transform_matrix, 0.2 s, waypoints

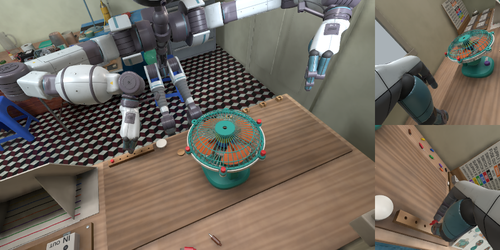R 624 -315 874, -4 -38 -92, 96 -26 7, 0, tips 20 45 153, 24 72 155, 9 54 81. L 782 320 1062, 12 -12 -99, -70 70 -17, 38, tips 22 -18 153, 22 -98 155, 9 -54 92. Base. Camera 1143 -180 1454, -67 14 -73, 35 93 -13
right matrix: 0.270 0.962 -0.039 0.624 0.886 -0.264 -0.380 -0.315 -0.376 0.069 -0.924 0.874; gripper: 0.000; thumb: 0.020 0.045 0.153; index: 0.024 0.072 0.155; middle: 0.009 0.054 0.081
left matrix: -0.709 -0.696 0.118 0.782 -0.706 0.698 -0.121 0.320 0.001 -0.169 -0.986 1.062; gripper: 0.038; thumb: 0.022 -0.018 0.153; index: 0.022 -0.098 0.155; middle: 0.009 -0.054 0.092
base: 0.000 0.000 0.000

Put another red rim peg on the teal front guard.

right matrix: 0.263 0.964 -0.036 0.624 0.888 -0.256 -0.381 -0.314 -0.377 0.068 -0.924 0.875; thumb: 0.022 0.058 0.149; index: 0.026 0.059 0.150; middle: 0.009 0.055 0.079
left middle: 0.009 -0.054 0.093
